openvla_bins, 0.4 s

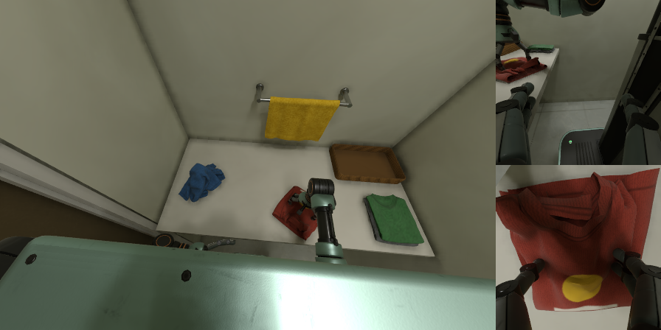R 255 209 778, 0 54 84, -73 -57 37, 100, tips 0 -59 145, 12 58 146, -12 58 147. L -80 362 608, 95 29 8, -21 82 -53, 126, tips 0 74 146, 12 -73 147, -12 -73 147. Base. Head 5 57. Camera 790, 0 -54 -84

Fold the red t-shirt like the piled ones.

133 132 125 127 151 165 203 128 128 128 128 128 128 128 128 128 128 128 128 128 128 128 255 128 128 128 128 128 128 128 128 128 128 128 128 128 128
